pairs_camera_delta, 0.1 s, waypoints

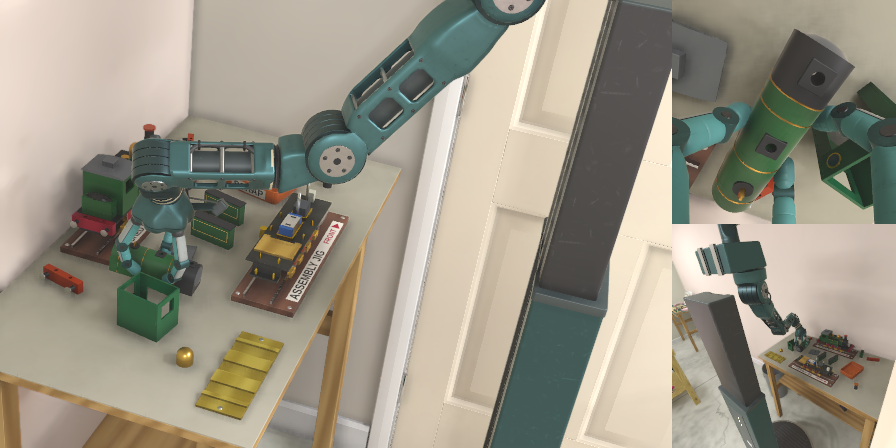R -297 70 1641, -21 83 52, -23 48 -85, 50, tips 0 -37 152, 27 16 151, -27 16 151. Base. Camera 1013, 12 -84 -52

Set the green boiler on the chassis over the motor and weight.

position x=+10 y=-13 z=+4 rotation rx=-1.5 ry=+8.0 rz=+15.4 grip=-14 thumb thumb_x=+0 thumb_y=+19 thumb_z=-6 index index_x=-11 index_y=-13 index_z=-5 middle middle_x=+13 middle_y=-14 middle_z=-6 | base forward=+0 left=+0 turn_left=+0.0
